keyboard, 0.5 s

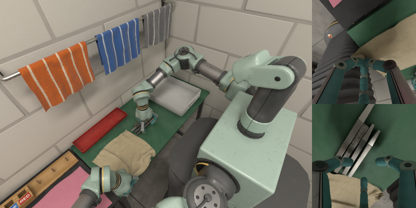R -79 772 580, 4 100 -3, 78 -5 -62, 56, tips 0 -35 137, 32 18 138, -32 18 138. L -131 776 266, 27 93 26, -77 4 64, 0, tips 0 9 144, 5 -3 142, -5 -3 141. Base. Camera 1625, -2 72 70, 100 3 0

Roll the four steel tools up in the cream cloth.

R> f5 L> z27
